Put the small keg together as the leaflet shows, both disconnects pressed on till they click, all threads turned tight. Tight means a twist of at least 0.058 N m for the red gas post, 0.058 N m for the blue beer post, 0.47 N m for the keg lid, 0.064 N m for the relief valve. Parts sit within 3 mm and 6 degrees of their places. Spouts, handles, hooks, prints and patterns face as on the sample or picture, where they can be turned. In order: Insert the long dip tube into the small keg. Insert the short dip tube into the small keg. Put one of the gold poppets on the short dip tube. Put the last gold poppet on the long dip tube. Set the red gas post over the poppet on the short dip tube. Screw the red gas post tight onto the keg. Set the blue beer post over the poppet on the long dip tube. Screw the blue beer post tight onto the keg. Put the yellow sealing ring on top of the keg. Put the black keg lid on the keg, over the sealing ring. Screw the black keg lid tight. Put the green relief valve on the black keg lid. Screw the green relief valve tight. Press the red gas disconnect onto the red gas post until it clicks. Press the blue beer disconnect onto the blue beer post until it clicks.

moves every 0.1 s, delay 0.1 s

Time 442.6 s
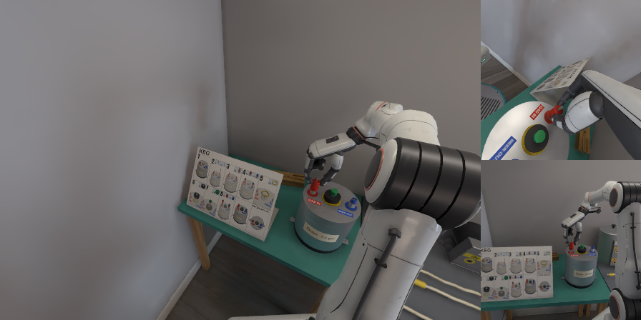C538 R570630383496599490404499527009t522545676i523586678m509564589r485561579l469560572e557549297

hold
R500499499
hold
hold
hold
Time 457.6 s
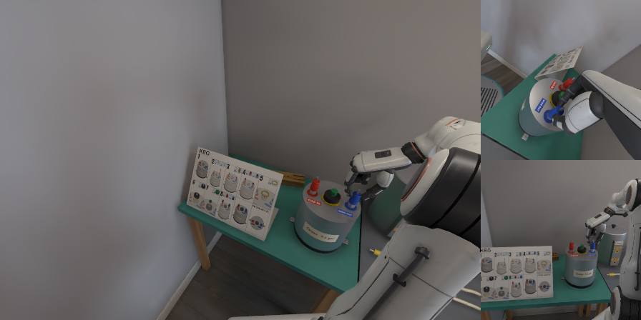C538 R600630366498600500410499544010t521544676i522586678m509564589r485560580l469559572e562546285

hold
R500496500500501500500
hold
hold
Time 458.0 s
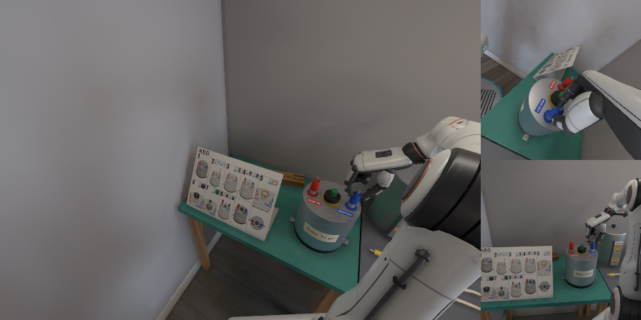C538 R600630366498600499411499546010t521544676i522586678m509564589r485560580l469559572e562546285

R499499499
hold
hold
hold
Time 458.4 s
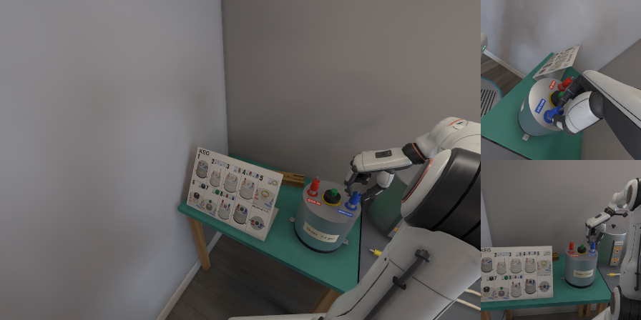C538 R600630366498600500411498546012t521542676i522587678m509564589r485560580l469559572e561545285

Rt502518495i503482494
Rt501507498i501492498
Rt500499500i500501500
Rt500499500i500501500
Rt500499500i500502500
Rt500498500i499502500
Rt500496500i499505500m500500501r501500501l500500501
Rt500490500i499511500m500501505r501496504l499499502
Rt501487500i500515500m500498509r501497509l500497507
Rm500495508r500499506l500498505
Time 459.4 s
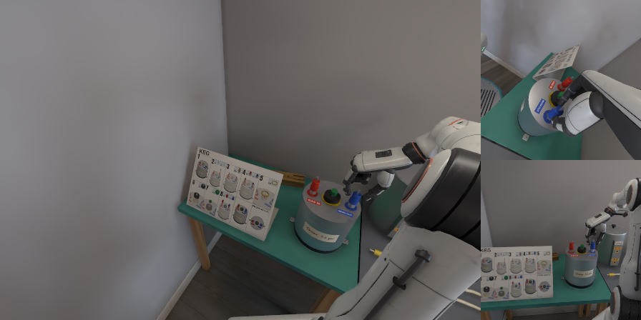C538 R600630366498600500411498546024t521535676i521596678m509564592r487558582l468558574e561545285

Rt500495500m499498508r499500504l502498507
Rm499500507r499500503l502499506
R500499499
R500486499r500500503
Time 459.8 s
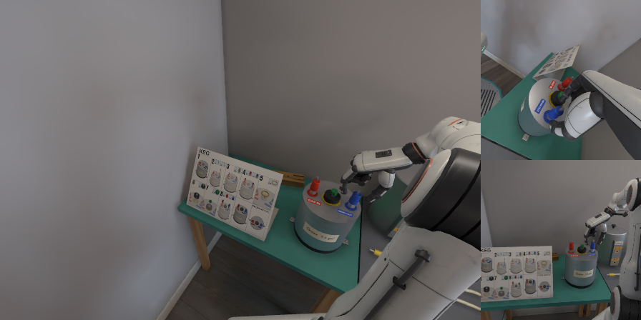C538 R600630366498600500411498546035t521528676i522605678m509561603r486557589l470556583e561545285

R500470500m500500502r500500503l500500501
R499459500r500500503l500500501
R499457499
R499463499
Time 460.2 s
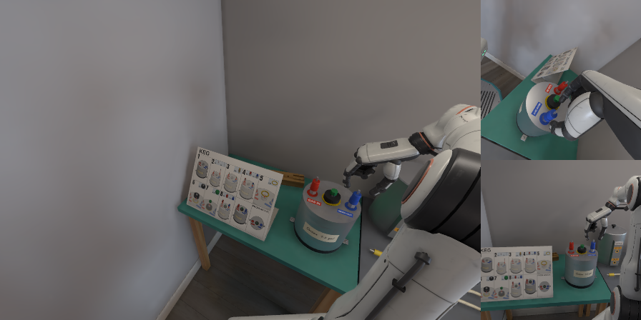C538 R600619366498600500411498546035t521527676i522605678m509561605r486557592l470555584e560545284

R500472499r500500501
R500484500
hold
R499500500
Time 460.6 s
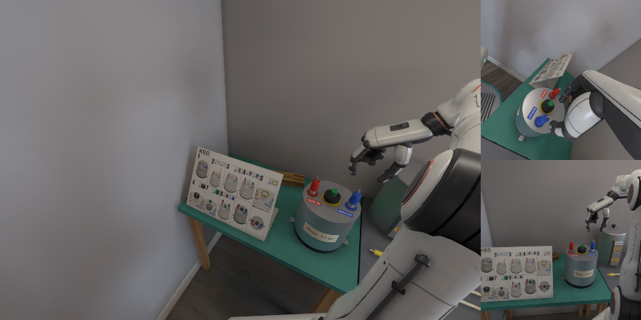C538 R600606366498600500411499546035t521528676i522605678m509561605r486557594l470555585e560544283

hold
hold
hold
hold
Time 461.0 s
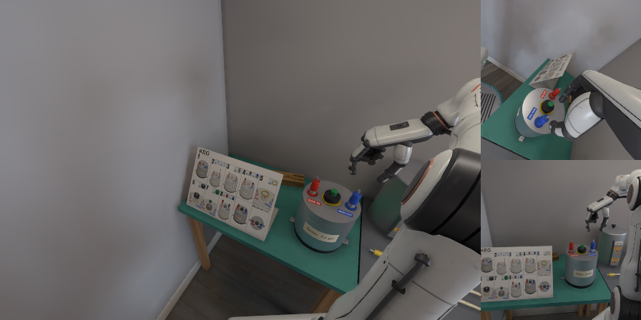C538 R600606366498600500411498546035t521528676i522605678m509561605r486557594l470555585e560545284

hold
hold
hold
hold
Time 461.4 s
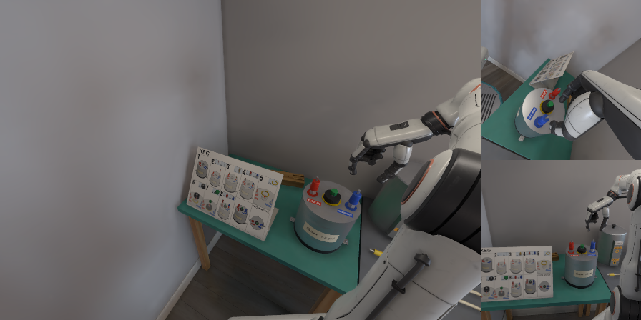C538 R600607366498600500411498546035t521528676i522605678m509561605r486557594l470555585e560545284

hold
hold
hold
hold
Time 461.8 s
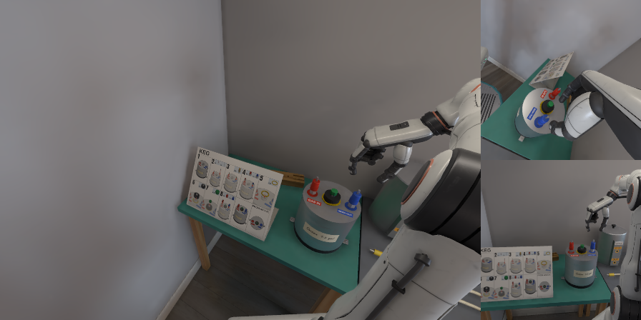C538 R600607366498600500411498546035t521528676i522605678m509561605r486557594l470555585e560545284

done
